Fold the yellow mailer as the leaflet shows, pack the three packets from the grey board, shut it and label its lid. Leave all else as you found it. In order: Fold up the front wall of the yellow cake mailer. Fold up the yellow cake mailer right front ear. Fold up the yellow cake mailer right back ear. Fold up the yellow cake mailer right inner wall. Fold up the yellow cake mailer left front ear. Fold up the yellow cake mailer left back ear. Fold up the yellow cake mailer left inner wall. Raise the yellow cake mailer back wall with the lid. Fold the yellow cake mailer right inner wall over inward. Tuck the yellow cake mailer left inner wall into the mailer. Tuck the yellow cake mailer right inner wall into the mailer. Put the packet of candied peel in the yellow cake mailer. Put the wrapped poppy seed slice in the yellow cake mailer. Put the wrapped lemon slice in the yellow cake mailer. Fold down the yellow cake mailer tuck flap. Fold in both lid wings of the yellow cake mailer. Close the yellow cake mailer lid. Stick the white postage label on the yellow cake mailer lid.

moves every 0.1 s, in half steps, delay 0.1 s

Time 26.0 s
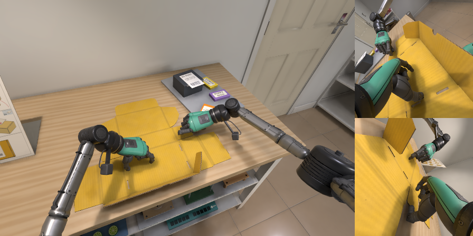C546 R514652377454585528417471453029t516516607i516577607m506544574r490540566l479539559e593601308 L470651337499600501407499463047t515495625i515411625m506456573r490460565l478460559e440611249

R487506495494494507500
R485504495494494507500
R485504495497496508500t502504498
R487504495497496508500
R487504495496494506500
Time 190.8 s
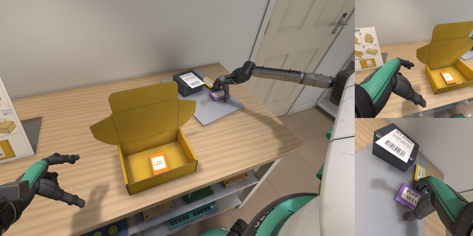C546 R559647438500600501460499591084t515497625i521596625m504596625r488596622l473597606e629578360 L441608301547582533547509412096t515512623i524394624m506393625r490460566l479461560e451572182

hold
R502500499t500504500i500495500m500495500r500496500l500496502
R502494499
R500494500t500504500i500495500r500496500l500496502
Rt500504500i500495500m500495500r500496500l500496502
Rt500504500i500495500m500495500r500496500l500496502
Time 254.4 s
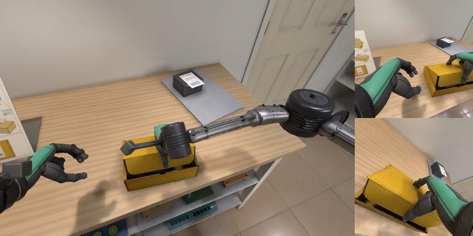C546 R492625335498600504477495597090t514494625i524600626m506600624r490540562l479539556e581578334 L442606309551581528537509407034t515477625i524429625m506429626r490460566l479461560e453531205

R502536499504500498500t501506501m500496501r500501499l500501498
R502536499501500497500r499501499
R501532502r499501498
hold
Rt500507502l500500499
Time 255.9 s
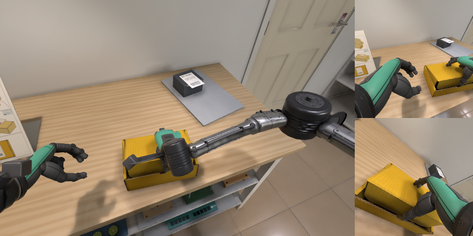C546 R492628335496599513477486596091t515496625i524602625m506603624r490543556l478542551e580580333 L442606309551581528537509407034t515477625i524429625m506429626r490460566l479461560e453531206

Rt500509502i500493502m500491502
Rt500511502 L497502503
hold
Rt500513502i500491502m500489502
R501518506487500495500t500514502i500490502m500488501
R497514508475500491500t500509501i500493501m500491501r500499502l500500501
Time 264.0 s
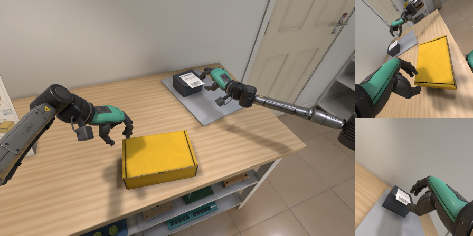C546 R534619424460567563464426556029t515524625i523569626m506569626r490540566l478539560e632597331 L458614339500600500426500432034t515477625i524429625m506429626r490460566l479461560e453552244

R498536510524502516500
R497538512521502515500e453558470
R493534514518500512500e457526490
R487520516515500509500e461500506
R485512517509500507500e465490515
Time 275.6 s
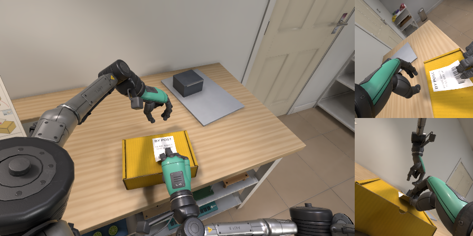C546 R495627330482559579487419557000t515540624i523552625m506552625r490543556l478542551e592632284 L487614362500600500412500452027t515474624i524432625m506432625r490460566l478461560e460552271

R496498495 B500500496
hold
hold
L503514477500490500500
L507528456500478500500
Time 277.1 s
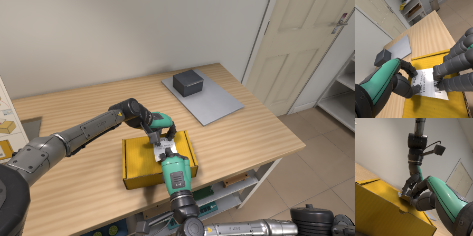C546 R495627330482558579487419557000t515540624i523552625m506552625r490543556l478542551e592632283 L491631350500600500424500435028t515474624i524432625m506432625r490460566l478461560e453550262

L499524498t500498500m500501500e496516502
Lt500493499i500502500m500502500r500500498l500500498
Lt501489498i500504499m500504499r500500497l501500497
hold
Lr500500497l501499497
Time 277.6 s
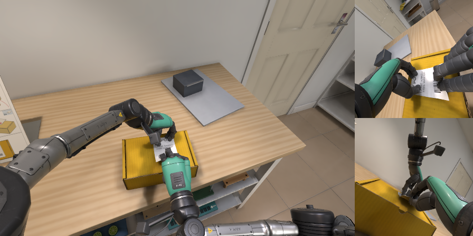C546 R495627329482558579487419557000t515540624i523552625m506552625r490543556l478542551e592632283 L491631350500600500424500435024t516473624i524433625m506435624r490460564l479461558e453551262

Lt500492499r500500497
Lt500495499i500501500m500499500l500500498
Lt500496500i500500501m500499501r500500497l500500498
Rt501505499i499496499m500498499 Lt500498500i500499501m500498501l500500498
Rt500502500i500499500m500499500 Lt500499500i500498501m500498501r499499499l500499499
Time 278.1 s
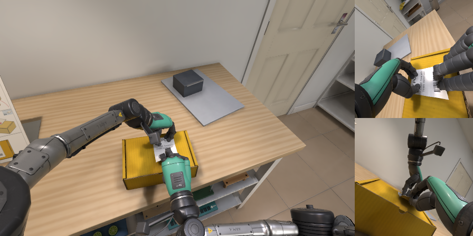C546 R495627329482558579487419557000t515540624i523552625m506552625r490543556l478542551e592632283 L491631350500600500424500435021t516472623i524436624m506436624r491460560l479460554e453551262

Rt500499500i500501500m500501500
Ri500502500m500501500 Lt500500501i500497501m500497501r500499502l500500502
Rt500498500i500502500m500502500
Rt500497500i500503500m500503500 Lt500500501i500496501r500500503l501501503
Rt500493500i500507500m500508500r500499501l500499501 Lt500501501
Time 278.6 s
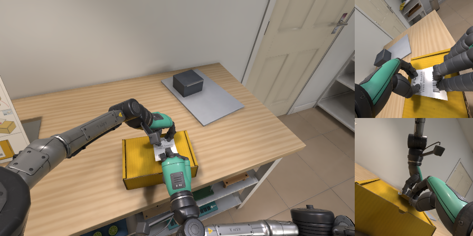C546 R495626329482558579487419557000t515538624i524554625m506554625r490543556l478542551e592632283 L491631350500600500424500435022t515472624i523436625m506434624r490459561l478460555e453551262

Rt500489500i500510500m500510500r500500503l500500503 Lr500500502
Rt500488500r500499505l501498505 Lr500500502l500500501
Rt499490499r500497505l500499503 Ll500500501
Rr500498506l501498504 Ll500500501
Rr500500503l501499504
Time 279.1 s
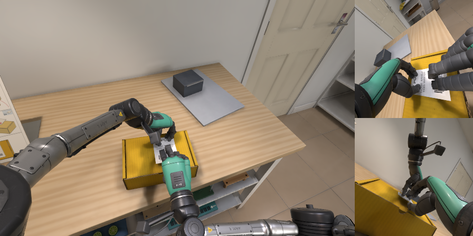C546 R495627330482558579487419557023t516526624i524564625m506564625r490541561l478540555e592632283 L491631350500600500424500435024t516473624i523435625m506434624r490459564l479461558e453551262

Rt499498500r500501503l501499503 Ll500500501
Rr500500502l500500502
Rt499500501l500500501
R498498501t499503501 Lr500500501
R499496503t500506501e499494513
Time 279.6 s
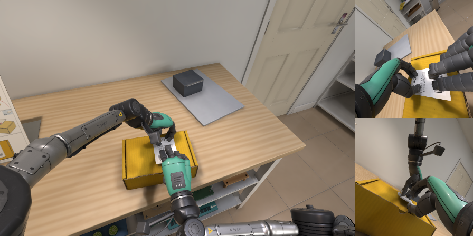C546 R495626329482558579487419557025t515524624i524564625m506564625r490541565l479539559e592632283 L491631350500600500424500435024t516473624i523435625m506434624r490459564l479461559e453551262

R500494504e498490520
R500494504e497490519
R497494503e498490516
R499496503e498492516
R501498497e497492512
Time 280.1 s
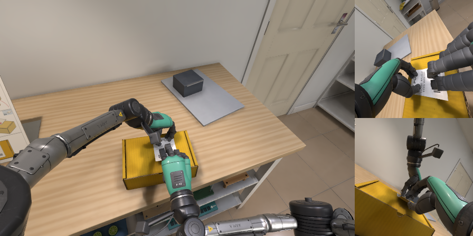C546 R495624329482558579487419557020t515529625i524564625m506564625r490541565l479539560e592630287 L491631350500600500424500435024t516473624i523435625m506434624r490459565l479461559e453551262

R502500490500502500500e495494509
R503500488500504500500e493494505
R503498486e494494507
R506490484497502499500e496492510
R512486482e503502501
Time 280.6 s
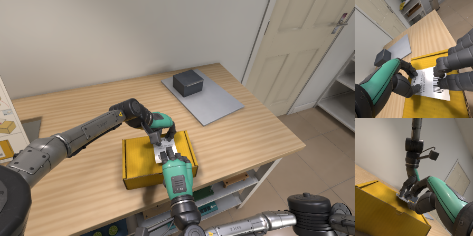C546 R496623325483558580488419557020t515529625i524564625m506564625r490541565l479539560e591628289 L491631350500600500424500435024t516473624i523435625m506434624r490459565l479461559e453551262

R516480482e508508494
R522476484 L499520498
R535474500 L499502498
R548476521 L499484494
R565472535 L504476479
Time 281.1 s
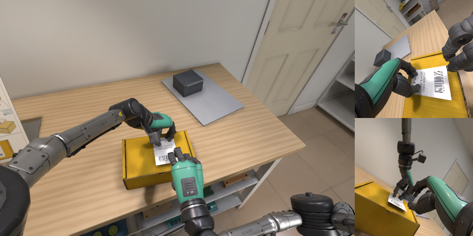C546 R504617322484559579488419558020t515529625i524564625m506564625r490541565l479539560e594629290 L491630349500600499424500435025t515473624i523433625m506433625r490459565l479461559e453550262

R577466537e568498532 L505480461t500501500m500499500r500501501l500500501
R583462537e572494532 L505496456
R579464538e573492528 L503510466
R569470536e563490521 L501520482
R556476530 L500526496
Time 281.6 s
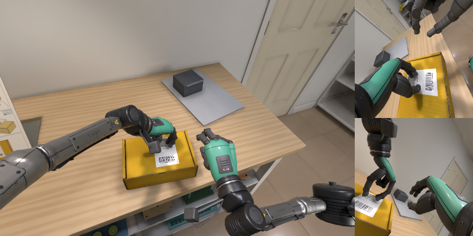C546 R524608332484559579488419558020t515529625i524564625m506564625r490541565l479539560e612629298 L492629341500600500424500435027t515474624i523433625m506432625r490460566l478461560e450547255

R531486517 L500524500
L500520500
R500500500 Lt499499500
L499518498i501499500m500500501
L497500499t499499500
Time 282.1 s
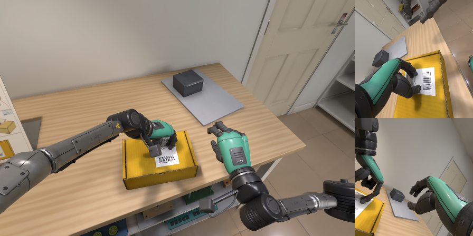C546 R530605335484559579488419558020t515529625i524564625m506564625r490541565l479539560e619627300 L492631341500600500424500435028t516475624i523433625m506432625r490460566l478461560e450548255

L500482496500502500500
L504474479e491490473
L510480461e487490464
L510496457
L508510468
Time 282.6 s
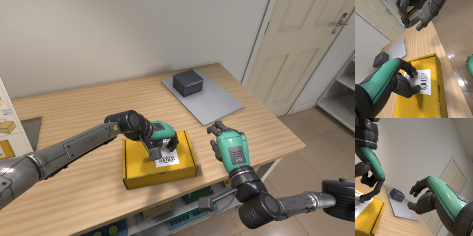C546 R530606335484559579488419558020t515529625i524564625m506564625r490541565l479539560e619628300 L493628335500600500424500435027t515474624i524432625m506432626r490460566l478461560e448546250

L504522483
L500524496
L500522500
L500518500
L499518498
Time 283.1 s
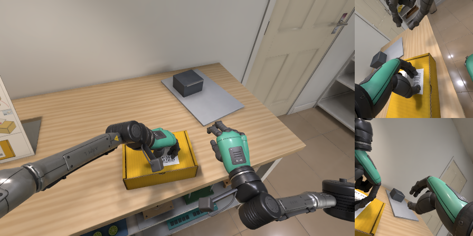C546 R530606335484559579488419558020t515529625i524564625m506564625r490541565l479539560e619628300 L494631332500600501424500435027t515475624i524432625m506433625r490460566l478461560e447546249

Li499500500m500498500
Lt501500500
hold
Lm500498501
hold
Li500500501
Lt502499501
R498502505
R499502507 L497518499m500498502
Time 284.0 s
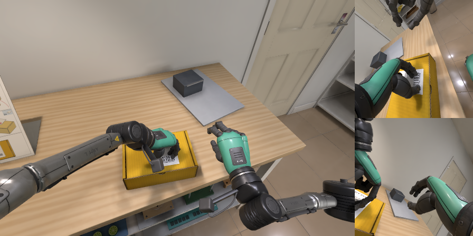C546 R530606335484559579488419558020t515529625i524564625m506564625r490541565l479539560e619628300 L494631332500600501424500435028t514475624i524433625m506432625r490460566l478461560e447546249

hold
Lt502499500
Li500499500
Lm501497501
Lt503498500
hold
L499502503500500500500i500499500
hold
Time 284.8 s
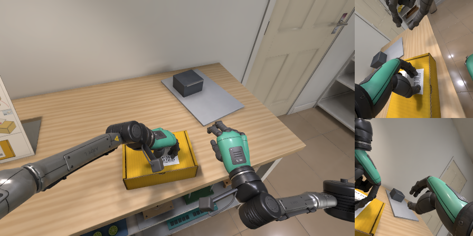C546 R530606335484559579488419558020t515529625i524564625m506564625r490541565l479539560e619627300 L494631332500600501424500435028t515474625i524432626m507432625r490460566l478461560e447546249

Lt501500500m500498501
L500502500t499501500
Lt498501500m499498501
L500504500i500501500
R499500498 L499512498497500499500t498501500
L497520497
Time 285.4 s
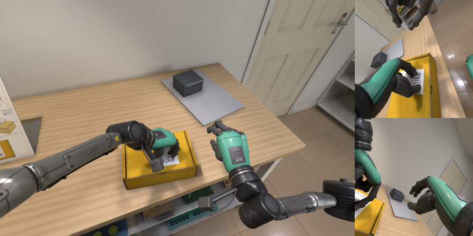C546 R530606336484559579488419558020t515529625i524564625m506564625r490541565l479539560e619627300 L494631333500600501424501435028t516474625i524431626m506432625r490460566l478461560e447546249

L497520497
Lt498501500
hold
hold
L497516497t498502500i500499500
Rt500494500i500506500m500506500 L494492496t498508500i500493500m500491501
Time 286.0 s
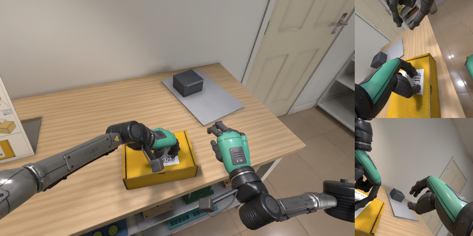C546 R530606335484559579488419558020t515529625i524564625m506564625r490541565l479539560e619628300 L494631333500600501424501435027t516474624i524432626m506432625r490460566l478461560e447546249

Rt500489500i500511500m500511500 L491464495t498516499i500485499m500484500
Rt500484500i500516500m500516500 L486436497t500518500i500483499m500481499
R501498497t500482500i500518500m500518500 L476428495t501517500i500483500m500484499
Rt500481500i500518500m500518500 L449442491t501515501i500485501m500486500e486502458
Rt500483500i500516500m500516500 L420458491t501510500i500490500m500492500e482518458
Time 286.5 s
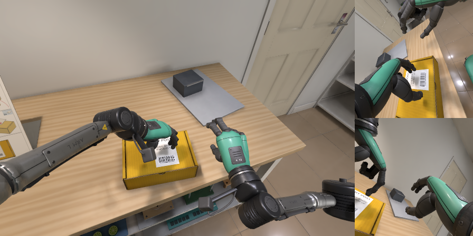C546 R530606335484559579488419558056t515512625i524583626m506583625r490541565l479539560e619628300 L490619331500600500424500435069t514494624i524412625m506410625r490460566l478461560e447543243

L405468490i500495500e484522461
L400470490498500501500e488516466
L400470490e492512475
L405470490e495508483
L415476490e496510491
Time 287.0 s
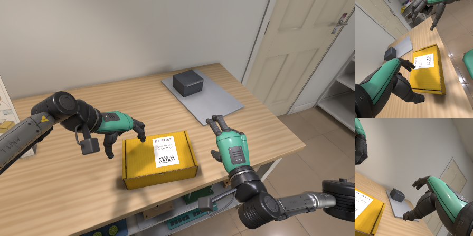C546 R530606335484559579488419558083t515497625i524595626m507595625r490541565l479539560e619627300 L464610328501600500424501435083t515502624i524404626m506404625r490460566l478461560e443547233

L431480492
L461490495
L487494499
hold
L503500501
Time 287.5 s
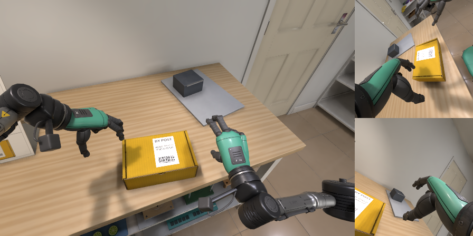C546 R530606335484559579488419558083t515497625i524595626m507595625r490541565l479539560e619628300 L452606327501600500424500435083t515502624i524404626m506404625r490460566l478461560e442549232

hold
hold
hold
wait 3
R501498497
hold
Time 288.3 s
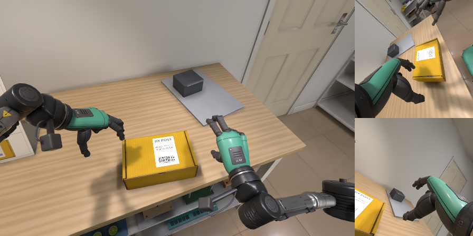C546 R530606335484559579488419558083t515497625i524595626m507595625r490541565l479539560e619628300 L452606327500600500424500435083t515502624i524404626m506404625r490460566l478461560e442549232

R501500497
hold
hold
hold
hold
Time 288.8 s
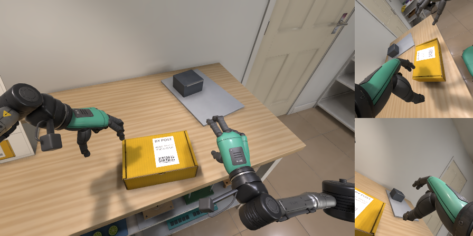C546 R530606335484559579488419558083t515497625i524595626m507595625r490541565l479539560e619628299 L452606327500600500424500435083t515502624i524404626m506404625r490460566l478461560e442549232

hold
hold
hold
hold
hold
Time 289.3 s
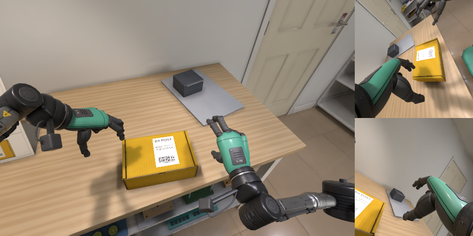C546 R530606335484559579488419558083t515497625i524595626m507595625r490541565l479539560e619628299 L452606327500600500424500435083t515502624i524404626m506404625r490460566l478461560e442549232

done
